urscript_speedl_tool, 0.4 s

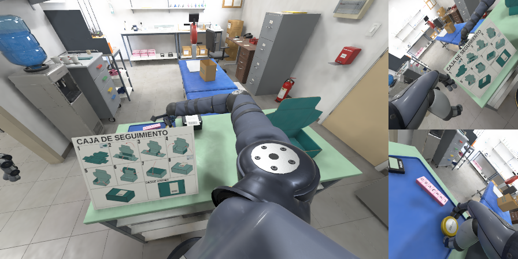R -159 581 623, 3 100 2, -48 0 88, 54, tips 15 13 124, 23 81 125, 6 81 125, -10 40 66, -22 38 59. L -404 272 109, 0 100 0, -17 0 -99, 42, tips 15 -18 124, 24 -75 125, 7 -75 125, -10 -41 66, -21 -39 60. Base. Head -50 44. Camera 602, 0 70 72, 100 0 0

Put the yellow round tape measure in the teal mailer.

speedl(in_tool([0.001, 0.001, 0.005, 0.00, 0.00, 0.00]), a=5) # right
rq_move(168) # right
set_thumb([0.000, 0.019, -0.001]) # right
set_index([0.000, -0.011, 0.000]) # right
set_middle([0.000, -0.012, -0.001]) # right
set_ring([0.000, 0.000, -0.003]) # right
set_little([0.000, 0.000, 0.000]) # right
speedl(in_tool([0.000, 0.000, 0.000, 0.00, 0.00, 0.00]), a=5) # left
rq_move(144) # left
set_thumb([0.000, 0.000, 0.000]) # left
set_index([0.000, 0.000, 0.000]) # left
set_middle([0.000, 0.000, 0.000]) # left
set_ring([0.000, 0.000, 0.000]) # left
set_little([0.000, 0.000, 0.000]) # left
set_base([0.000, 0.000, 0.000])
set_head([0.00, 0.00])
